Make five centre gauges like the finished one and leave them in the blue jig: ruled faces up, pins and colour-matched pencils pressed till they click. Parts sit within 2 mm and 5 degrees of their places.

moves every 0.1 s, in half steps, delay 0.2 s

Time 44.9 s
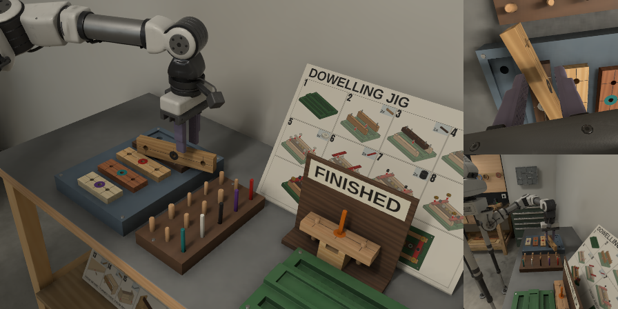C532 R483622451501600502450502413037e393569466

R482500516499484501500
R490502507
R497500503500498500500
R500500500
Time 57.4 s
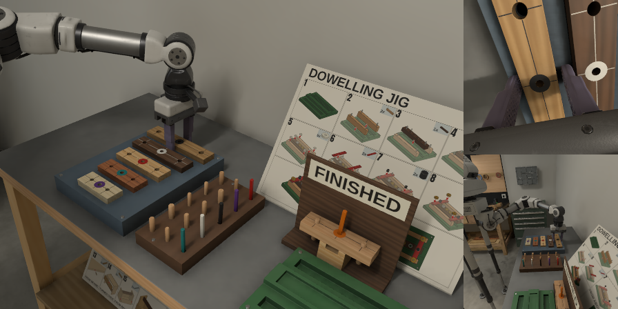C532 R478639476500600500437500422047e388574468

R510468479
R519472455
R529480430
R536488415500500500474
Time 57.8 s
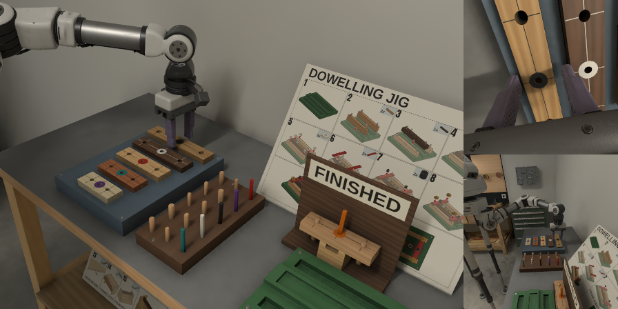C532 R480633472500600500437500422047e390571467

R541492403e547510498
R543492399e552516498
R541492401500500500500
R539492406
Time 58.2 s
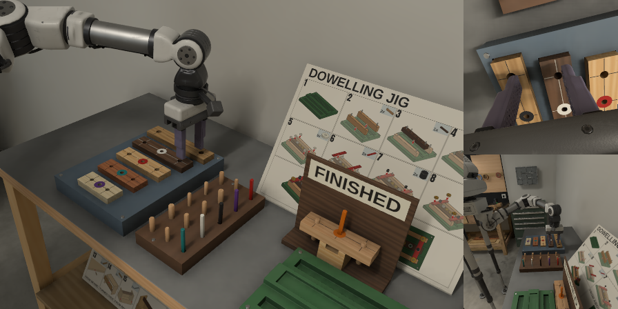C532 R488631452500600500437500422038e399571466

R533496423
R526500442
R514502466
R505502486
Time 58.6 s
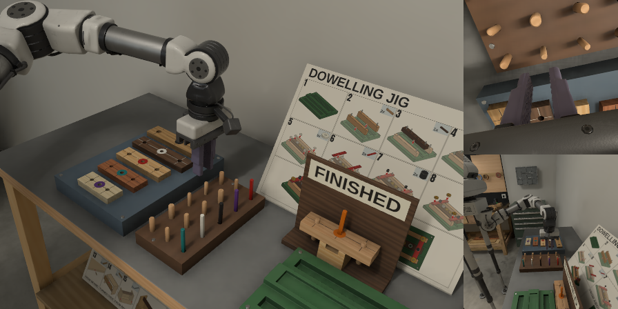C532 R495630436500600500437500422021e409569463

hold
hold
hold
R501514501
R501528501
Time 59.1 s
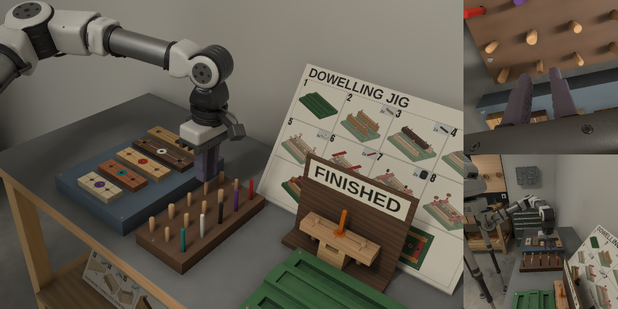C532 R496630434500600500437500422021e410569463

R500532500
R500524500
R500514500
hold
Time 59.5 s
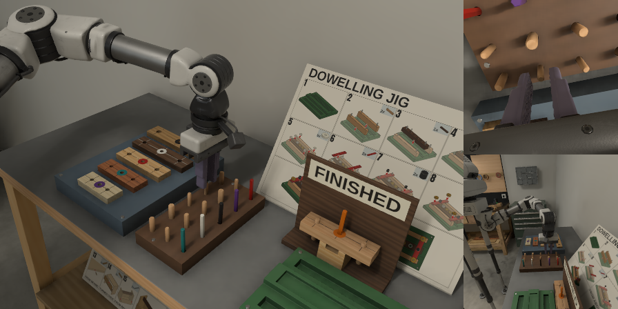C532 R496636434500600500437500422021e411572464

hold
R500498500500500500479
hold
R500500500
hold
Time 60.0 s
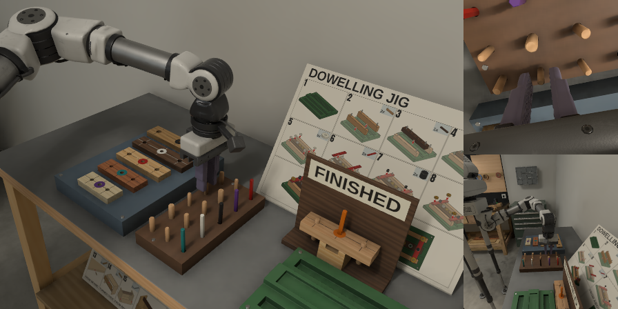C532 R496636434500600500437500422021e411572464

hold
hold
hold
hold
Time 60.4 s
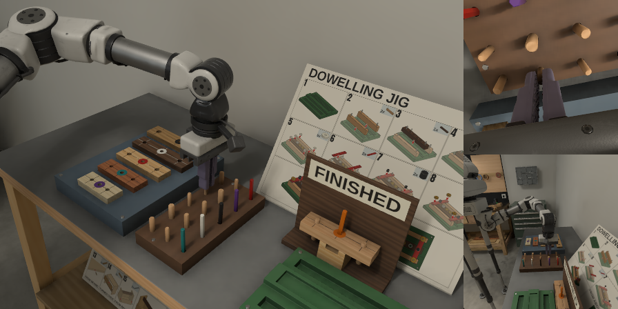C532 R496636434500600500437500422006e411572464

R500492500
R500482500
R500468500
R494462500
R467468502
R436480502e442504516
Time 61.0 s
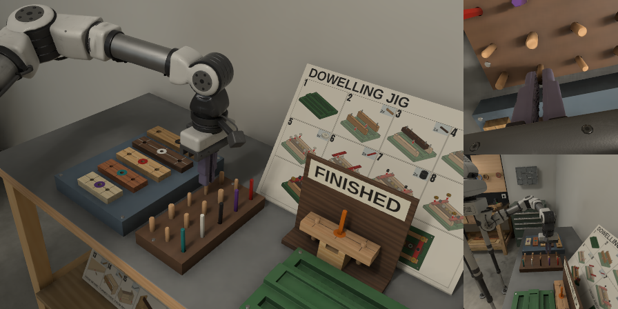C532 R496632434500600500437500422006e410569463

R411484502e417522525
R397484503500500500500e403514519
R390484501e393500510
R387482501e390496501
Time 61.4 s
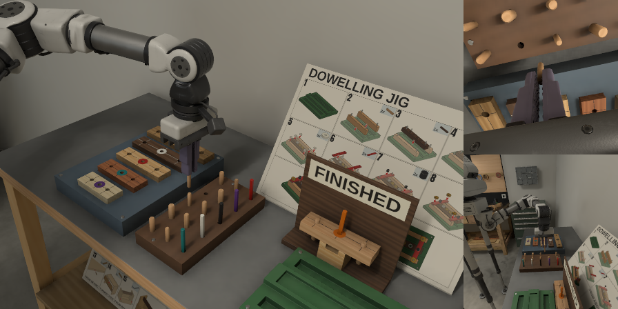C532 R482627434500600500437500422006e394571467

R388482503
R390484501
R393486501
R398490501
